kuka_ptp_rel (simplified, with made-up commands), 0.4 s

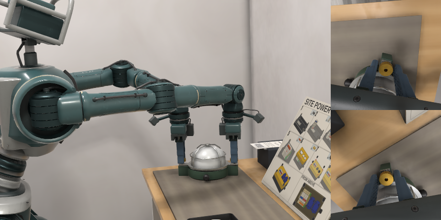R joints 91 2 -104 30 -77 84 54, 633 -95 67, 0 0 -100, -43 -90 0, 31. L joints 95 8 -103 80 97 -79 46, 478 -20 66, 1 -1 -100, 42 91 0, 31. Torso joints 310. Base. Camera -58 -1662 545, 28 94 -18, 95 -29 -5

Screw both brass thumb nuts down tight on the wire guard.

R: PTP_REL {A1 -0.34, A2 -0.02, A3 1.29, A4 -0.14, A5 -1.29, A6 0.46, A7 -36.91}
R: GRIP(14.7)
L: PTP_REL {A1 0.39, A2 0.11, A3 -0.59, A4 0.27, A5 0.48, A6 0.66, A7 36.85}
L: GRIP(15.3)
